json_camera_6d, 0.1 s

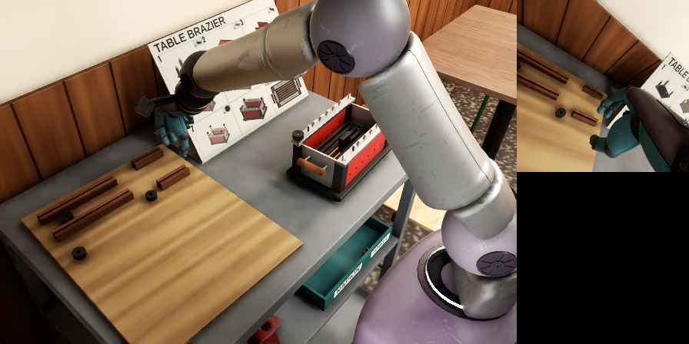R -169 -56 970, 0 76 65, -61 -52 60, 39, tips 15 20 124, 24 73 125, 6 74 125, -10 40 66, -21 39 60. Base. Camera 738, 0 -76 -65
{"arm": {"position": [-0.169, -0.056, 0.970], "rotation": [-0.791, 0.400, -0.463, -0.612, -0.517, 0.598], "gripper": 0.039, "thumb": [0.015, 0.020, 0.124], "index": [0.024, 0.073, 0.125], "middle": [0.006, 0.074, 0.125], "ring": [-0.010, 0.040, 0.066], "little": [-0.021, 0.039, 0.060]}, "base": [0.000, 0.000, 0.000]}

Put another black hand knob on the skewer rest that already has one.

{"arm": {"position": [-0.222, -0.015, 0.987], "rotation": [-0.764, 0.423, -0.488, -0.646, -0.498, 0.578], "gripper": 0.039, "thumb": [0.015, 0.019, 0.124], "index": [0.024, 0.073, 0.125], "middle": [0.007, 0.074, 0.125], "ring": [-0.010, 0.040, 0.066], "little": [-0.021, 0.039, 0.060]}, "base": [0.000, 0.000, 0.000]}
